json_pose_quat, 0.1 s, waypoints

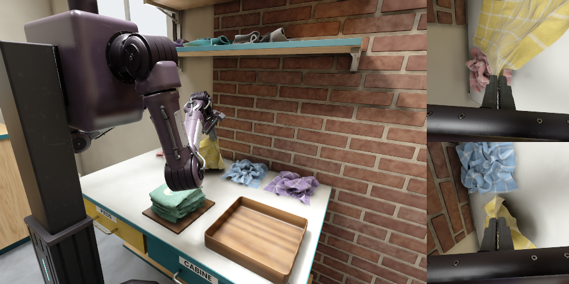R 491 -128 233, 50 0 -87, -87 0 -50, 2. L 490 154 232, 50 0 -86, -86 0 -50, 2. Base. Camera -294 -652 530, 79 53 -32, 56 -83 1
{"right": {"position": [0.491, -0.128, 0.233], "rotation": [0.182, -0.684, 0.682, -0.181], "gripper": 0.002}, "left": {"position": [0.490, 0.154, 0.232], "rotation": [0.184, -0.684, 0.681, -0.183], "gripper": 0.002}, "base": [0.000, 0.000, 0.000]}

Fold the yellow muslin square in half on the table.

{"right": {"position": [0.474, -0.134, 0.261], "rotation": [0.185, -0.684, 0.681, -0.184], "gripper": 0.000}, "left": {"position": [0.474, 0.161, 0.260], "rotation": [0.215, -0.675, 0.673, -0.211], "gripper": 0.000}}
